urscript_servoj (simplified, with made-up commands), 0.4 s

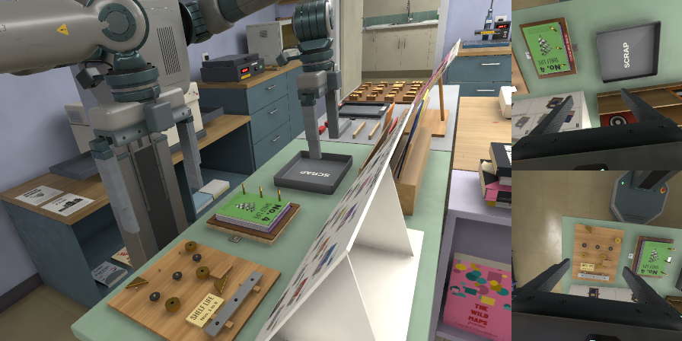R joints 91 66 -90 120 91 -90 53, 504 -370 186, 0 0 -100, 0 100 0, 128. L joints 106 12 -118 95 -80 65 -100, 616 10 153, 8 0 -100, -5 100 0, 116. Torso joints 784. Camera 891 -651 431, -53 73 -42, 83 54 -11
right: servoj([1.5936, 1.1600, -1.5752, 2.0899, 1.5846, -1.5777, 0.9292])
right: rq_move(0)
left: servoj([1.8567, 0.2177, -2.0513, 1.6565, -1.3887, 1.1294, -1.7464])
left: rq_move(24)
set_torso([0.784])

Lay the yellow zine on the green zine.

left: servoj([1.9910, 0.3887, -2.1719, 1.9044, -1.8336, 1.0303, -1.4982])
